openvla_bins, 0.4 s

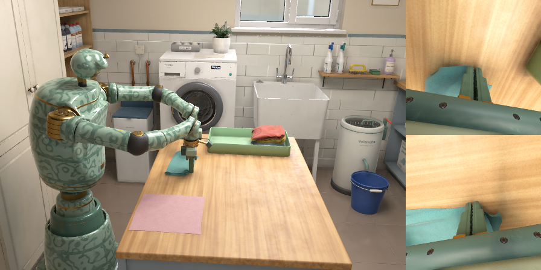R -53 158 1715, -1 93 37, 3 37 -93, 1. L -62 85 1905, -1 94 34, 100 3 -6, 3. Base. Camera 778, 1 -93 -36

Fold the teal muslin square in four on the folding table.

126 121 126 127 132 130 0 127 122 126 128 129 128 14 128 128 128
